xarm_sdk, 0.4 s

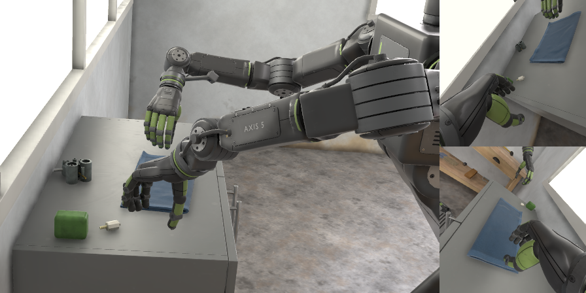R 526 -302 63, 2 15 -99, 20 97 15, 34, tips 15 22 124, 21 72 125, 4 72 125, -13 72 121, -28 74 109. L 536 164 102, 9 -8 -99, -72 68 -12, 59, tips 15 -10 125, 21 -83 126, 4 -83 125, -13 -84 122, -27 -86 109. Camera 525 1118 594, -9 -93 -35, -99 6 9
right.set_servo_cartesian([526.3, -302.2, 63.0, 171.5, -0.3, 168.4])
right.set_gripper_position(304)
right.move_thumb(15.1, 22.2, 124.2)
right.move_index(21.0, 71.6, 125.1)
right.move_middle(4.2, 71.6, 125.0)
right.move_ring(-12.7, 71.8, 121.3)
right.move_little(-27.8, 74.1, 108.9)
left.set_servo_cartesian([535.5, 164.3, 102.4, -173.0, 0.2, -133.2])
left.set_gripper_position(519)
left.move_thumb(15.3, -9.8, 124.7)
left.move_index(20.8, -83.4, 125.5)
left.move_middle(3.6, -83.5, 125.4)
left.move_ring(-12.9, -83.9, 122.0)
left.move_little(-27.4, -85.8, 109.2)

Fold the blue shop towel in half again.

right.set_servo_cartesian([523.7, -305.2, 59.4, 172.8, -0.5, 176.2])
right.set_gripper_position(303)
right.move_thumb(15.4, 21.7, 123.9)
right.move_index(20.9, 71.8, 124.9)
right.move_middle(4.3, 71.4, 125.0)
right.move_ring(-12.7, 71.9, 121.3)
right.move_little(-27.7, 74.1, 108.8)
left.set_servo_cartesian([532.5, 185.2, 103.6, -173.7, 0.3, -134.5])
left.set_gripper_position(520)
left.move_thumb(15.4, -9.9, 124.7)
left.move_index(20.6, -84.0, 125.0)
left.move_middle(3.7, -83.4, 125.1)
left.move_ring(-12.8, -84.1, 122.0)
left.move_little(-27.2, -85.5, 109.0)
